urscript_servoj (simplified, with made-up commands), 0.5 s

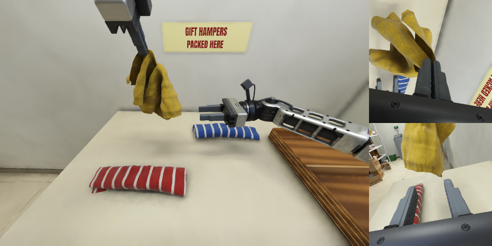R joints 73 51 -77 93 -16 48 -86, 481 -62 211, 3 100 -7, 100 -3 0, 41. L joints 139 29 -100 91 -77 85 -31, 488 105 396, 57 -2 -82, 82 -2 57, 2. Torso joints 333. Base. Head 0 36. Camera 128 0 423, 81 0 -58, 0 -100 0
right: servoj([1.2681, 0.8935, -1.3442, 1.6254, -0.2849, 0.8337, -1.5074])
right: rq_move(159)
left: servoj([2.4211, 0.5087, -1.7502, 1.5870, -1.3525, 1.4889, -0.5431])
left: rq_move(250)
set_torso([0.333])
set_base([0.000, 0.000, 0.0000])
set_head([-0.0010, 0.6211])

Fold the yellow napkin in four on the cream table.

right: servoj([1.2212, 0.6874, -1.3738, 1.4998, -0.2758, 0.7526, -1.5965])
right: rq_move(168)
left: servoj([2.4204, 0.5096, -1.7505, 1.5886, -1.3528, 1.4879, -0.5425])
left: rq_move(255)
set_head([-0.0010, 0.6230])
